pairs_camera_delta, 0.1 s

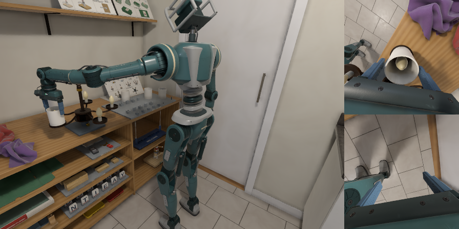R 250 309 1650, -5 91 41, 67 -28 69, 110. L -647 -18 1028, -4 91 41, -96 -15 24, 88. Base. Camera 1421, 5 -91 -41

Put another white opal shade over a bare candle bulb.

R: position x=+0 y=+0 z=+0 | L: position x=+1 y=-25 z=-11 | base forward=+0 left=+0 turn_left=+0.0
